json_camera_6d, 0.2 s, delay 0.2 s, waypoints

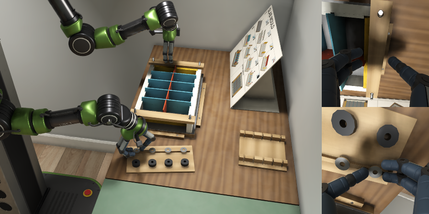R -84 158 1299, 4 75 66, -93 27 -25, 20, tips 0 -19 129, 12 17 130, -12 18 130. L 39 -220 1601, 2 79 61, 18 -60 78, 45, tips 0 32 145, 12 -30 146, -12 -30 147. Base. Camera 1833, 0 -76 -64
{"right": {"position": [-0.084, 0.158, 1.299], "rotation": [0.370, 0.599, -0.710, -0.928, 0.272, -0.254], "gripper": 0.020, "thumb": [0.000, -0.019, 0.129], "index": [0.012, 0.017, 0.130], "middle": [-0.012, 0.018, 0.130]}, "left": {"position": [0.039, -0.220, 1.601], "rotation": [-0.984, -0.098, 0.152, 0.180, -0.601, 0.779], "gripper": 0.045, "thumb": [0.000, 0.032, 0.145], "index": [0.012, -0.030, 0.146], "middle": [-0.012, -0.030, 0.147]}, "base": [0.000, 0.000, 0.000]}

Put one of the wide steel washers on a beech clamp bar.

{"right": {"position": [-0.084, 0.159, 1.300], "rotation": [0.370, 0.599, -0.710, -0.928, 0.269, -0.257], "gripper": 0.007, "thumb": [0.000, -0.012, 0.130], "index": [0.012, 0.011, 0.131], "middle": [-0.012, 0.011, 0.131]}, "left": {"position": [0.039, -0.220, 1.600], "rotation": [-0.983, -0.103, 0.151, 0.182, -0.601, 0.778], "gripper": 0.045, "thumb": [0.000, 0.032, 0.145], "index": [0.012, -0.031, 0.146], "middle": [-0.012, -0.030, 0.147]}, "base": [0.000, 0.000, -0.001]}
